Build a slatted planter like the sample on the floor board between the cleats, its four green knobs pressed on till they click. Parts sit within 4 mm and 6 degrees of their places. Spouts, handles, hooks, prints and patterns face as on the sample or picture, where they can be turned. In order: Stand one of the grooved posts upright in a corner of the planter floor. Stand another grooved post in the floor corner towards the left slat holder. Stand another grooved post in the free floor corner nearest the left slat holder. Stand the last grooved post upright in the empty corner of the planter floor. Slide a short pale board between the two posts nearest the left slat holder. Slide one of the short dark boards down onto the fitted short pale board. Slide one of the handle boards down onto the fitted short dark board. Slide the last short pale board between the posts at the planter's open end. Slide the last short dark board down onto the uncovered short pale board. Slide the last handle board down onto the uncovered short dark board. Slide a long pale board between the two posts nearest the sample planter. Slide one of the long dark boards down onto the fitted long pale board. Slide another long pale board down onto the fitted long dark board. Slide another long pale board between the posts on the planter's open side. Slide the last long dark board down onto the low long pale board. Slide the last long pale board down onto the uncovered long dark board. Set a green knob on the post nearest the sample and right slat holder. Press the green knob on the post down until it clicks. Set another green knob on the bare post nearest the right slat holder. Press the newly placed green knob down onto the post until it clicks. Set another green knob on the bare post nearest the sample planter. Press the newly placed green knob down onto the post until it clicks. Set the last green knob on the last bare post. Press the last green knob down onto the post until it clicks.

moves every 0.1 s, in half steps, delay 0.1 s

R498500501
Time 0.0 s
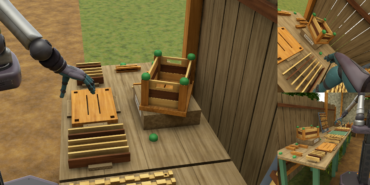C531 R442664531500600500591500542096t515488623i521606624m504606625r487607622l472604602e359551537

hold
Ri501500500r500489501l500498501
Ri502500500m501500500r500458494l502476507
Rm502500500r502436467l506446496
Rm502500500r503448447l507438468
Ri501500500r502476454l504461454
Rr501496475l502487462
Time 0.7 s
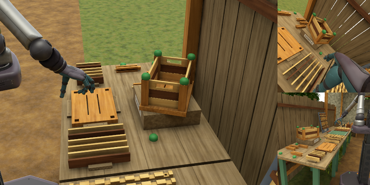C531 R442664531500600500591500542096t515488623i523606624m506606625r490540581l478542588e359551537

Rr500500493l500501483
hold
Rr500500498 B502503500
Rl501500499 B508509500
B516519500
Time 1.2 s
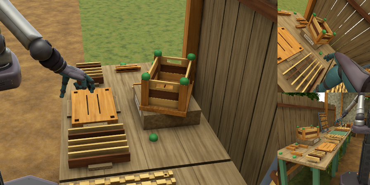C531 R442664531500600500591500542096t515488623i524605624m506606625r490540567l478539561e360551539

B525529500
B532538499
B537544499
B541549499
B543551500
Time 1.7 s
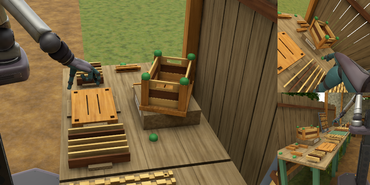C531 R448664553500600500591500542096t515488623i524605624m506606625r490540566l479539560e366551563

B543552500
B542550500
B539547499
B535541499
B529534500
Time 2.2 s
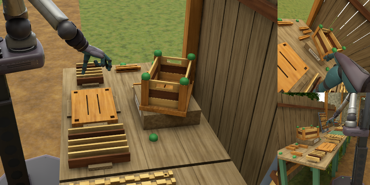C531 R457664586500600500591500542096t515488623i524605624m506606625r490540566l479539560e375551595

B522526500
B514517500
hold
hold
hold
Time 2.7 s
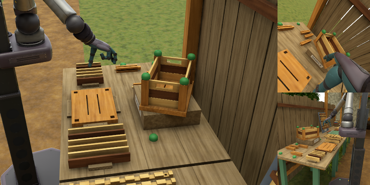C531 R460664599500600500591500542096t515488623i524605624m506606625r490540566l479539560e378551605

hold
hold
R500498503
hold
hold
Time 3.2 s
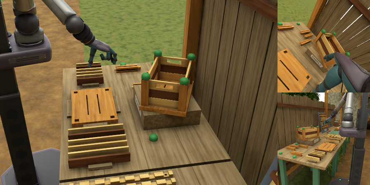C531 R460664598500600500591500542096t515488623i524605624m506606625r490540566l479539560e378551604

hold
R505500512499496498500t500505501i500493501m500494500
R513500524497492497500t500512501i500485501m500488500
R528500550496484493500t500512501i500486501m500488500
R540500574495476488500t500513500i500489500m500488500
R556500597492468485500t500512500i500489500m500488500
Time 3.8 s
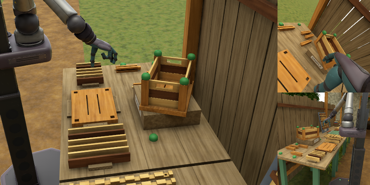C531 R463664602502600499588499547079t515499624i524591626m506595625r490540566l479539560e379551604

R566498615490462482500t500513500i500489500m500488500
R571498624491460481500t500502500i500501500m500493500
R574500627490460479500t500512499i500497499m500496499r500501499l500500499
R572500625491460481500t500503500i500497500m500496500r500501500
R574504624490460479500t500504500i500496500
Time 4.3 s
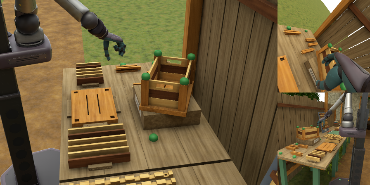C531 R478664625515599494573493568054t515514624i524582625m506582625r490540566l479539560e389555601

R570512619491460481500t500507500i500496500m500495500
R566526612491460481500t501522496i499490498m500489497r500500497l500500498
R560542602491460481500t500505500i500496500m500497500r500499500l501500500
R553560591491460481500t500493501i500502501m500503501l500500501
R547580581491460481500i501506501r500500502
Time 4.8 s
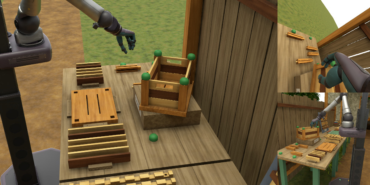C531 R493669648529595494549490587031t515527623i523574625m506573624r490540565l479539558e407565598

R541596571491460481500
R536612562490460479500t500497500
R532624555490460479500
R529630552491460481500
R526634551491460481500
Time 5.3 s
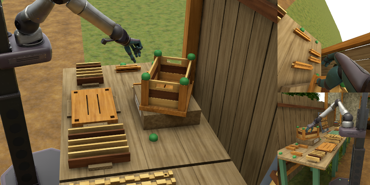C531 R502690662543590498521492597048t515516625i524579625m506578625r490540566l478539560e427590592

R526634551491460481500
R528632550491462481500e562642513
R525624547493464483500e551630522
R521610540491468484500e540616524
R515584529494476487500e527588522
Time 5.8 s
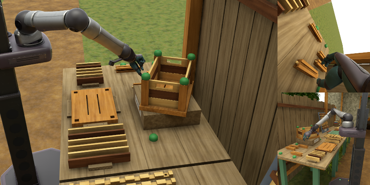C531 R509716672553584506494497600048t515516625i524579625m506578625r490540566l478539560e439618594

R510556521495482491500e516562515
R505530512e508534509
R500512506e504518505
Re501506502
hold
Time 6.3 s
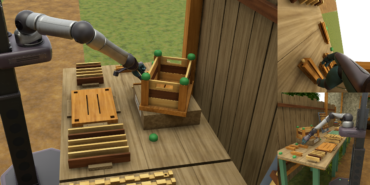C531 R511726676556582509483500599048t515516625i524579625m506578625r490540566l478539560e441626596

hold
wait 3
R497496500
hold
hold
hold
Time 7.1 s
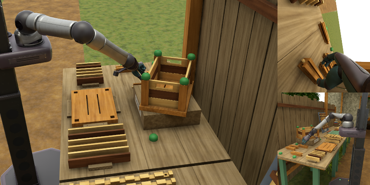C531 R510726676556582509483500599048t515516625i524579625m506578625r490540566l478539560e441625596

R503508500
R507518499
R513534497502500499500
R519544494
R517548495
R514542498t500506500i500495500m500495500
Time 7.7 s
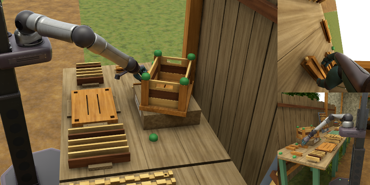C531 R514733675557582510483500599048t515516625i524579625m506578625r490540566l478539560e442633597

R508534501
R504524502i500495500m500495500
R503514500t500505500i500495500m500495500
Rt500504500i500495500m500495500
R500500500t500504500i500495500m500495500
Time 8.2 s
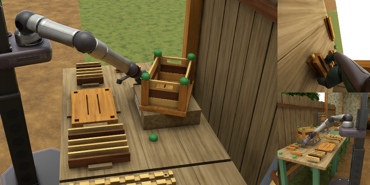C531 R515738675557582510483500599034t515523625i524571626m506571626r490540566l478539560e442638598

Rt500499500i500494500m500499500
Rt500507498i499497499m500497498r500500499l500500499
Rt501516496i499494498m500494497r500500497l501500497
Rt502523494i499493498m500491497
Rt503520495i499491498r500500497
Rm500490497r500500497l501500497
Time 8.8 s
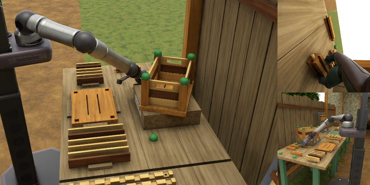C531 R515738675557582510484500599029t514526624i524569625m506569625r490540564l479539557e442638598

Ri499490497r500500497
Rr500500497
Rr500500497l500500498
R497494500e504490505
R497484500i498491498r500501497l500500498
R498462501497498503500
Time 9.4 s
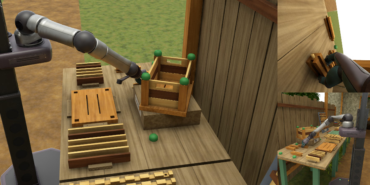C531 R515737675557582510483500599029t515526624i524569625m507569625r490540559l479539553e442637598

R498434501494496505500
R500408503490492506500r499501499l500501499
R500392500485488510500
R498384501481482514500
R496384495475478517500r500501499l500501499
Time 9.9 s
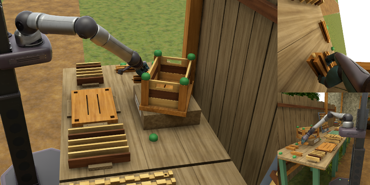C531 R515720675552585507477506597029t516526624i523569625m506569625r490541557l479540552e444616604

R487390488470474521500
R477400477469474522500
R464416465467472523500
R454434453467472523500
R440452441466470525500
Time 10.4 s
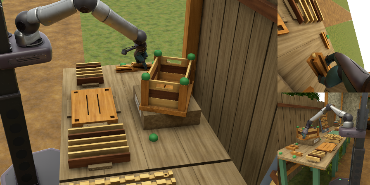C531 R510702670538592497457521588029t516526624i523569625m506569625r490542556l478541551e442594617

R430470429466472525500
R420484421466470525500
R414494413467470523500
R410498412467470523500
R408500410466470525500
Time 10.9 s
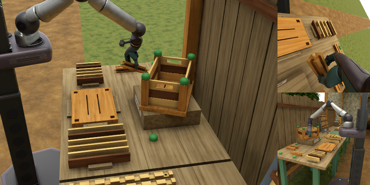C531 R494698654525595481437531571029t516526624i523569625m506569625r490542556l478541551e438585621

R408500410464470523500
R408502410466470525500
R405502410466470525500
R405502410467472523500e491476524
R405502410467472523500e493478525
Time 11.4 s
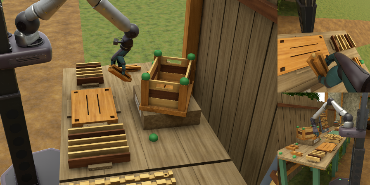C531 R475698635516592463419533548029t516526624i523569625m506569625r490542556l478541551e435579624

R407504409467470523500e494482524
R407506412466470525500e498490523
R407510412466470525500
R408514413466470525500
R408520413467472523500
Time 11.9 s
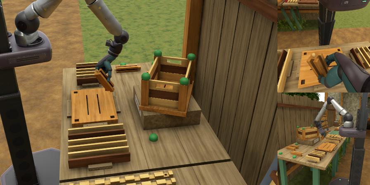C531 R457699616511583445406527522029t515526624i523569625m506569625r490542556l478541551e434576628

R408524413467472523500
R409530415466472522500
R409534415466470525500
R411540416467470523500
R413540419469472522500
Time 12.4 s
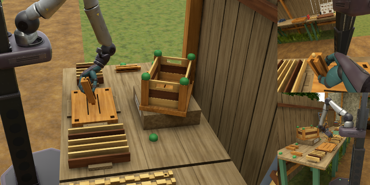C531 R439705598511570429401513498029t515526624i523569625m506569625r490542556l478541551e440583634

R420538427472474519500
R435530440476480515500
R452522457482484513500
R469512474
hold
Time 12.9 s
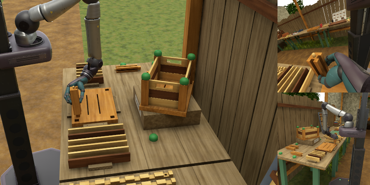C531 R427710586515559421402501482029t515526624i523569625m506569625r490542556l478541551e447595640

hold
R496500498
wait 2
Rt501518495i500490498m499491497r500501500l500501500
hold
R499500498
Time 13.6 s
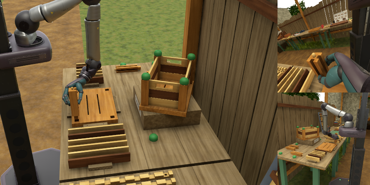C531 R426711585515559420402500482029t515526624i524569625m506569625r490542556l478542551e447596641

hold
hold
R499502498
R499504498498498501500
R500506500
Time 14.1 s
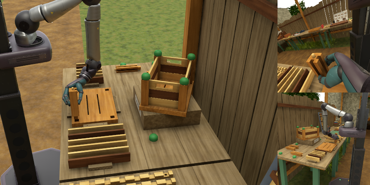C531 R426711585515559420402500482028t515526624i524569625m506569625r490543556l478542551e447597640

R502508499500496500500
R502510499
R500514500
R500518500
R498520501
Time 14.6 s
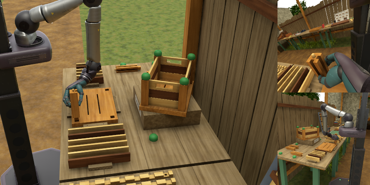C531 R426714585516559421402500480028t515526624i524569625m506569625r490543556l478542551e448599641

R498518501
R498512501
R500510500
hold
hold
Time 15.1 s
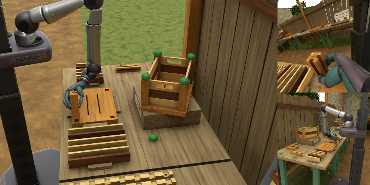C531 R426716585516558420402500480028t516526624i525569625m506569625r490543556l478542551e449602641

hold
Rt501522493i498488496m500489496
Rt502534487i497481494m500483493l501499500
R499508498t503537484i496480493m499481492
R499512498t503538484i496479493m499480492
R499522498i496478493
R502530499
R502536499
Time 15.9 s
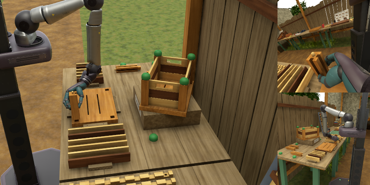C531 R426717585516558420402499480027t518528624i524570625m506569625r490543556l478541551e450604641

R500540497
R502536499t500536484i497477492l500501500
R502530499e506528492
R502524499t501537483i497478493
hold
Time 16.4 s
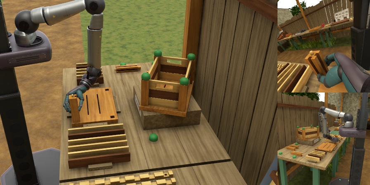C531 R426721585516558420402499480026t520528623i525570625m507569625r490543556l478542551e451608641

hold
R500516497503500500500
hold
hold
hold
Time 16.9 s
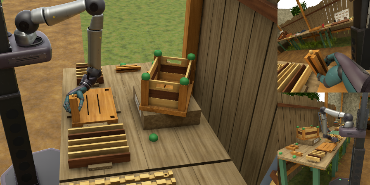C531 R426722585515558420402499480026t523529623i525570625m507569625r490543556l478542551e451608641

R503514497
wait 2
R503514497t498528489i497483495m499484494
R502512499t499510498i499494499m500494499
R502508499502500499500t500499500i500501500m500501500
R500502500500500500500t499497500i500503500m500503500
R499496498497500500500t499495500i500504500m500504500
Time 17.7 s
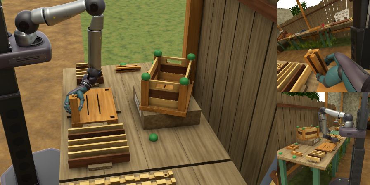C531 R427723586515558420402499480031t523527623i525573626m507572626r490543556l478542551e451609641

Rt496489501i499508500m499508500r500499502l501498502
Rt494488501r500498506l500499503
Rt494492501i499503500m499504500r500499504l500499504
Rt496497500r500499503l500499503
Rt498500500r500500502l501497504
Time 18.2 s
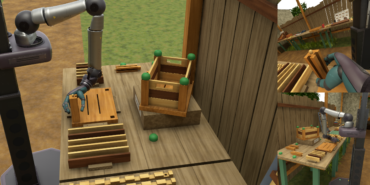C531 R426722586515557419402498480049t516515624i524579626m506579626r490541561l478540556e451609642

Rl501498503
Rt499500500r500500502l501500504
Rr500500502l500500502
Rt499505500i500495499m500494499r500499503l500500502
hold
Ri500495500
Rt500504500i500496500m500496500
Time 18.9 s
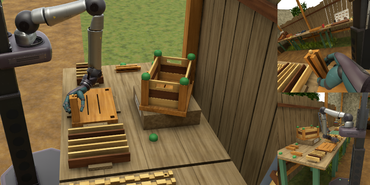C531 R426722586515557419402498480040t515519624i524574625m506574625r490540566l479539560e451609642

Ri500496500m500496500
Rt500503500i500495500m500496500
Rt500503500i500501500m500496500
Rt500504500i500502500m500501500
Rt500503500i500498500m500499500
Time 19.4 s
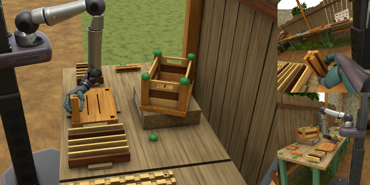C531 R426722586515557419402498480034t515522624i524572625m506570625r490540566l479539560e451609642

Rt501510498i500493499m500495498r500501498l500501498
Rt501517495i499489498m500491497r500500497l501500497
Rt501519495m500491497
Rt501519495i499490498m500490497r500500497l501501497
Rr500500497l501500497
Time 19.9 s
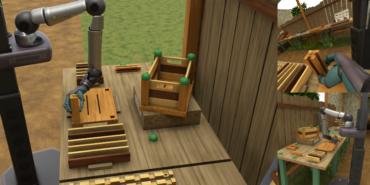C531 R426722586515557419402498480029t516525624i524569625m506569625r490540562l479539557e451609642

R498498501
R501498504r500500497l500500498
hold
Rr500501497l500500498
Rt501509498i499495499m500495499r500500499l500500499
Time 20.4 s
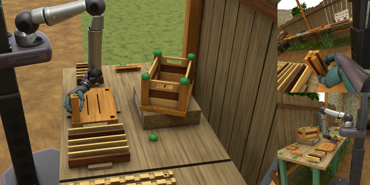C531 R427722586515557419402498481029t515526624i524569625m506569625r491541558l479539553e451609642

Rt501500500i500499500m500499500r500500501l500500501
Rt500498500i500502500m500502500
Rt500496500i500504500m500504500
Rt500492500i500508500m500508500r500500502l500500502
Rt500492500i500508499m500508499r500500504l500499503
Ri500505500m500505500l500500504
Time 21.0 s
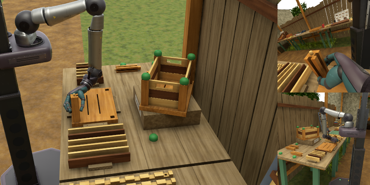C531 R427722586515557419402498480044t515518624i524577625m507577625r491540561l479539556e451609642

Rm500501500r499500504
Rl501500502
hold
Rr500500502l500500501
Rr500500501
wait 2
R497494508
R496488520
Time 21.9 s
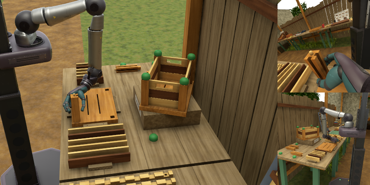C531 R427722586515557419402498480048t515515624i524579625m507578625r490540566l478539560e451608642

R490476540
R489466560
R493462578503504497500
R504464592509510495500
R521474603515520490500
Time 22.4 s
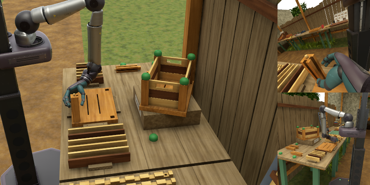C531 R426716597515558420402499481048t515515624i524579625m507578625r490540566l478539560e449601647

R539484612521528487500
R552492617525534483500
R557496620527536482500
R559496622528536481500
R559496622530538479500
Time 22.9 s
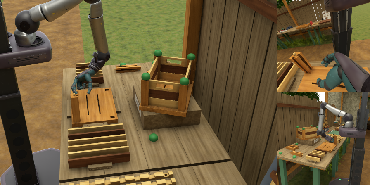C531 R434714620506568427401511502048t515515624i524579626m507578625r490540566l478539560e445593644

R559496622530538479500
R559496622530538479500
R559498622528538481500
R559498622528538481500
R560498620528538481500
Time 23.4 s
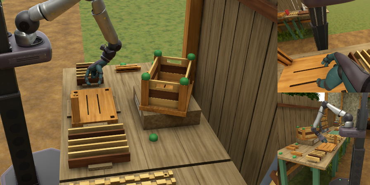C531 R446714646499581442407521531048t515515624i524579625m507578625r490540566l478539560e444591641

R557498620530536479500
R557498620530536479500
R557498620530536479500
R557498620528538481500
R556500619528538481500
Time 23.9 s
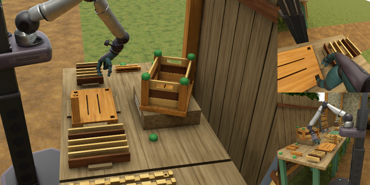C531 R458714672498591459422524558048t515515624i524579625m507578625r490540566l478539560e445592641

R556504619528538481500
R555508617530536479500
R555514617530536479500
R553518618530536479500
R553522618530538479500
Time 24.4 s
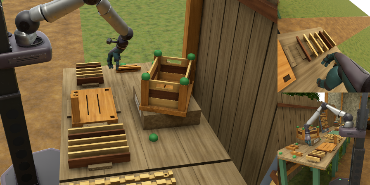C531 R470716697503597478443520580048t515515624i524579625m507578625r490540566l478539560e447597642

R553526618530538479500
R552530617530538479500
R552530614528536481500
R547530605525534480500
R542526594522530483500
